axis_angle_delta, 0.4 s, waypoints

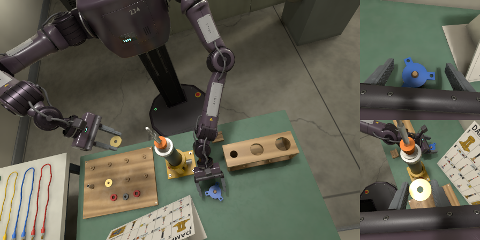R 517 -168 1135, 24 52 -82, 91 -41 0, 41. L 722 80 767, 76 -7 -65, -10 -99 0, 96. Base. Camera 820 118 1745, -44 -8 -89, 25 94 -21

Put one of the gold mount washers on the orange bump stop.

right position: 0.2 6.0 7.5; rotation: 0.03 0.03 1.00 2.8; gripper: 3.1
left position: 0.0 0.0 0.0
base: 0.0 0.0 0.0
